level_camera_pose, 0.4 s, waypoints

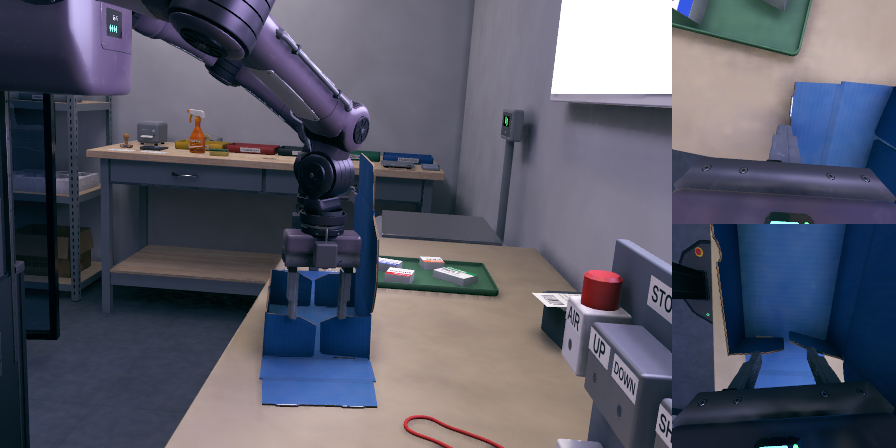R -10 328 960, -1 100 0, 98 1 19, 64. L -26 367 1361, 5 100 3, 6 2 -100, 0. Base. Camera 408, 1 20 98, 100 -6 0
R498582490499600500598501519064 L493592590505600503506502400000 B500500500

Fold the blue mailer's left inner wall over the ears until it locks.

R498586490500600500598500518064 L493590591506600500506500400000
